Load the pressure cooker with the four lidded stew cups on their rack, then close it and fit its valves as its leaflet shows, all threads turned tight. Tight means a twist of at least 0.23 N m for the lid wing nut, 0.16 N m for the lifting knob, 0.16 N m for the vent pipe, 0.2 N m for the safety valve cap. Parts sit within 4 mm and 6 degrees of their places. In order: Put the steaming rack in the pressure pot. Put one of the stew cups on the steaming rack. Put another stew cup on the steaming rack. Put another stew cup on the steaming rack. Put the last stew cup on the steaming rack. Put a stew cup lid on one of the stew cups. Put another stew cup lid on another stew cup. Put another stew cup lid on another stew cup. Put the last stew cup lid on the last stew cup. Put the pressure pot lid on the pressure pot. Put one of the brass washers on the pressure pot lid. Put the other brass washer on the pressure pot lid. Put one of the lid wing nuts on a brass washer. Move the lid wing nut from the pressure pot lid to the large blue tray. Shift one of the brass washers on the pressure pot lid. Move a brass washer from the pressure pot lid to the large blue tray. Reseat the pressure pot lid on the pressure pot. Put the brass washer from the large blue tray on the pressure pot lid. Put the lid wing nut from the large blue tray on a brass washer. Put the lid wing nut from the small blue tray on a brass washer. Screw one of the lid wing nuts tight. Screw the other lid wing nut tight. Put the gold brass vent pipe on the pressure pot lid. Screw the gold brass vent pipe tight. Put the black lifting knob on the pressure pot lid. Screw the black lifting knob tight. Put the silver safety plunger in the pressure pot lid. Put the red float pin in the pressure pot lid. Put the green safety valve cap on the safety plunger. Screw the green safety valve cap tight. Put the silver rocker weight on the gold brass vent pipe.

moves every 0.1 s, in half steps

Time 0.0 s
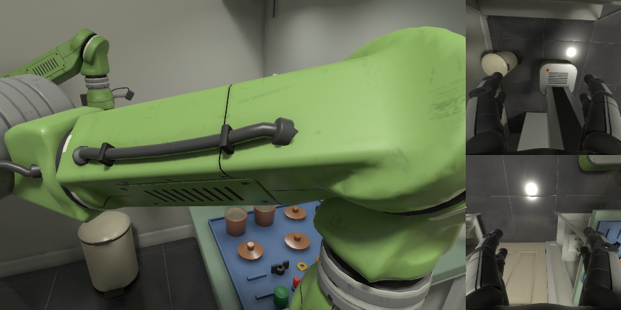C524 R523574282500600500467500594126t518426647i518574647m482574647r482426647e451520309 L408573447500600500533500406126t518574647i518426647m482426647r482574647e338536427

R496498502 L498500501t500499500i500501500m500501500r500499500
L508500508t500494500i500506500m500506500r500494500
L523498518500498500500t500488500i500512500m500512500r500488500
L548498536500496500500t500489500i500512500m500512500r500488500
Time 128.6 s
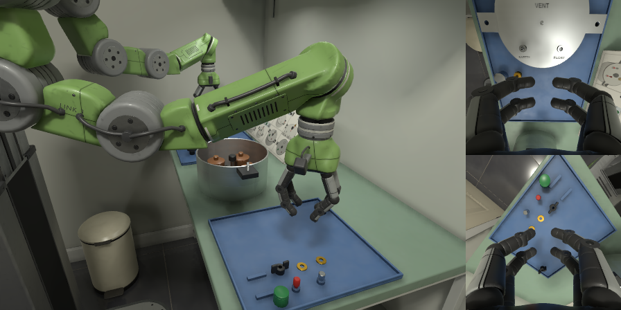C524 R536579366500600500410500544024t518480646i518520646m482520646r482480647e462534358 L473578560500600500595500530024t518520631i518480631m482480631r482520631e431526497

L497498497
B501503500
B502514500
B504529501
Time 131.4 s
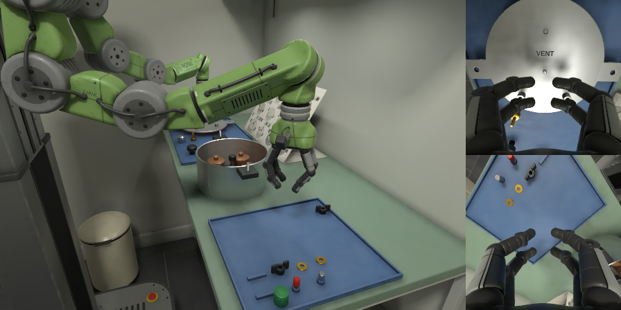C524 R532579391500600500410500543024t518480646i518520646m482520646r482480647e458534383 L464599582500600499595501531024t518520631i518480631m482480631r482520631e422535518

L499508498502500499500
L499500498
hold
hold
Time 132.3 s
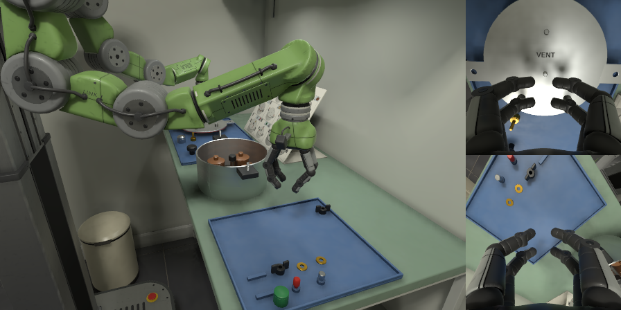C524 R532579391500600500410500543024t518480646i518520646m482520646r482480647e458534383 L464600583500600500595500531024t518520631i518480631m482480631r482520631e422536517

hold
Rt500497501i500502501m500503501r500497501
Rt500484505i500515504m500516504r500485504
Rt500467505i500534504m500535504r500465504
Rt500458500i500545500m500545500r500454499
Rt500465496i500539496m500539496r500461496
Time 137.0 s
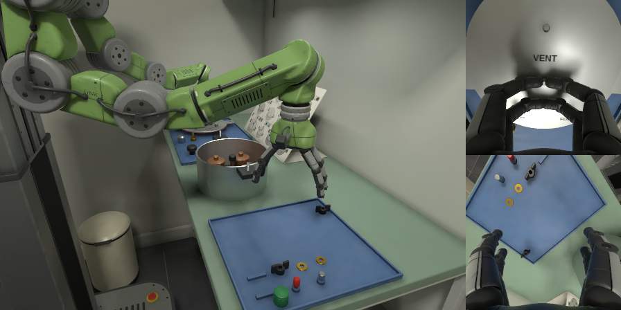C524 R533579391500600500410500543126t518426646i518573647m482574647r482426647e458534383 L464608583500600499595500532002t519509631i518492631m482495628r482505629e422538518

L500472500t500482486
L497468499
L497470497
L499472498
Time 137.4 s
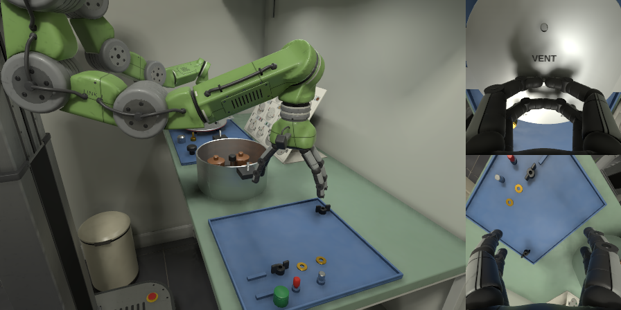C524 R532579391500600500410500543126t518426646i518573647m482574647r482426647e458534383 L464603583501600500595500532001t519509631i518492631m482495628r482505629e422537517

L499474498
L499480498
L499486498
hold
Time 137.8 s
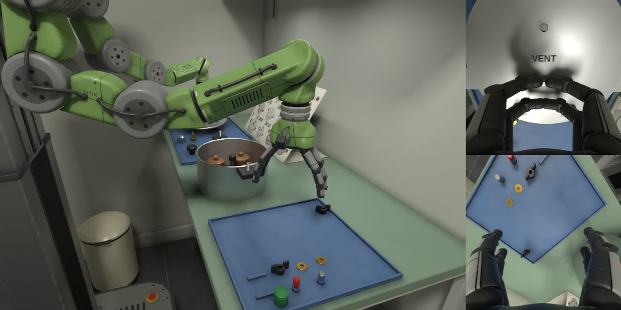C524 R533579391500600500410500543126t518426646i518573647m482574647r482426647e458534383 L464601583500600499595500532001t519509631i518492631m482495628r482505629e422536517

hold
Rt500506500i500495500m500495500r500506500 L505486481503506501500
Rt500512500i500489500m500489500r500511500 L510478463503512501500
Rt500512500i500488500m500488500r500512500 L520468439501520502500
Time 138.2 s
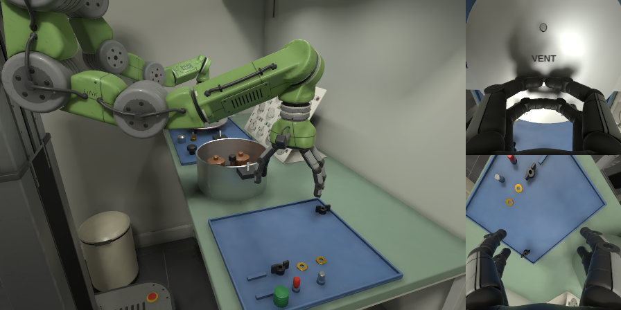C524 R533579391500600500410500543114t518435647i518565647m482566647r482435647e458534383 L466599578500600500596500527001t519509631i518492631m482495628r482505629e422537515

Rt500509500i500489500m500489500r500511500 L525460422501526502500
Rt500506500i500489500m500489500r500511500 L529454409500530500500
Rt500505500i500489500m500489500r500511500 L530454407500532500500
Rt500505500i500489500m500489500r500511500 L528456408500532500500
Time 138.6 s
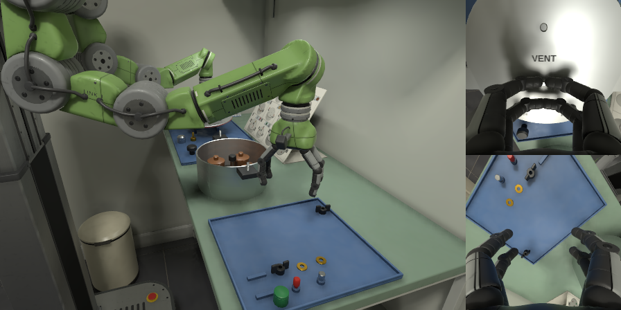C524 R533579391500600500410500543092t518444647i518552647m482552647r482448647e458534383 L471591561500600501600500506001t519509631i518492631m482495628r482505629e420539504

Rt500506500i500489498m500489498r500511498 L527458406499532503500
Rt500508500i500489493m500489494r500511493 L525458407499532503500
Rt500509500i500488488m500488488r500512488 L525458405498532501500
Rt500509497i500488486m500488486r500512486 L524458403500534500500
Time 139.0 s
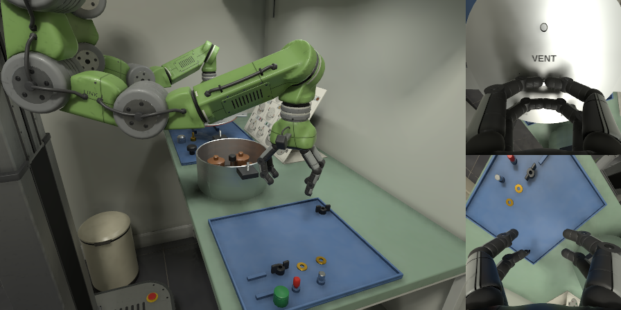C524 R533579391500600500410500543067t518454647i518536638m482536638r482464638e458534383 L476583542500600501599500484001t519509631i518492631m482495628r482505629e418538494

Rt500509493i500489490m500489489r500511490 L522458404500534500500
Rt500508490i500490495m500490495r500510495 L522460404498532501500
Rt500510488i500492499m500492499r500508499 L519462403498532501500
Rt500511491m500495500 L517464403498532501500
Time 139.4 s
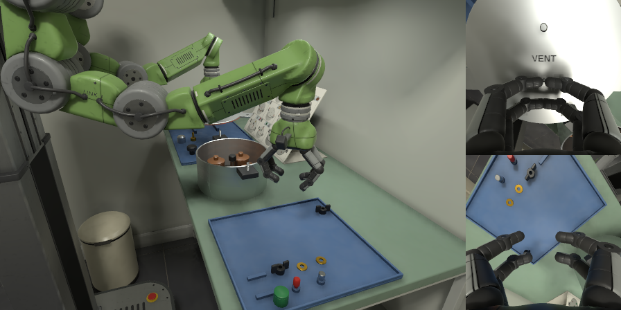C524 R533579391500600500410500543042t518466634i518524631m482525631r482475631e458534383 L480576522500600501592501462001t519509631i518492631m482495628r482505629e416535486

Rt500509494 L517464402500534500500i500527477
R497498499t500507498 L516470400500534500500
Rt500496502i500498499m500498499r500502499 L515478398500534500500
Rt500504500i500500499m500499500r500500499 L514486396498534501500
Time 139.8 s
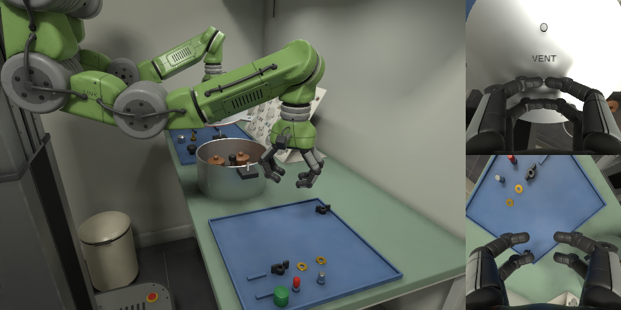C524 R533579391500600500410500543035t518471632i518522631m482523630r482478630e458534383 L484572502500600501581501441001t519509631i518492631m482495628r482505629e413532480

L512492395498536501500
Ri500501500r500499500 L510498396500536500500
L508500397500534500500
L508500397500534500500
